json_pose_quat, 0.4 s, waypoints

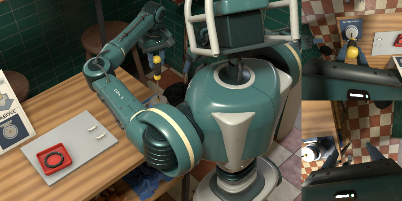R 448 -300 190, 28 3 -96, 8 -100 -1, 86. L 439 -92 317, -1 1 -100, 31 95 0, 29. Base. Camera -403 612 1172, 57 -45 -69, -66 -75 -5
{"right": {"position": [0.448, -0.300, 0.190], "rotation": [0.009, -0.989, -0.041, -0.140], "gripper": 0.086}, "left": {"position": [0.439, -0.092, 0.317], "rotation": [0.005, -0.155, -0.988, -0.002], "gripper": 0.029}, "base": [0.000, 0.000, 0.000]}

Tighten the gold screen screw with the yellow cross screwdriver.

{"right": {"position": [0.448, -0.300, 0.189]}, "left": {"position": [0.438, -0.090, 0.318], "rotation": [0.006, 0.284, -0.959, 0.000], "gripper": 0.000}, "base": [0.001, -0.001, 0.000]}
